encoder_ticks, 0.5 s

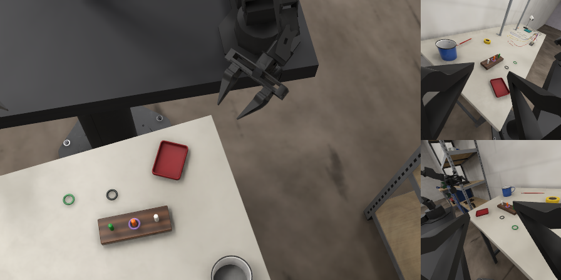R joints 45 -13 156 160 51 11, 283 -172 194, 50 87 -6, 87 -50 1, 66. L joints -1 -28 147 88 48 69, 355 326 218, 59 -73 -35, -78 -63 -1, 51. Camera 890 172 1339, -39 8 -92, 19 98 1
2559,1903,3821,3873,2632,2172,66,2034,1726,3719,3047,2590,2831,51

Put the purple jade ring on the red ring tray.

2559,1903,3821,3873,2632,2172,66,2283,1947,3458,2694,2419,3231,44
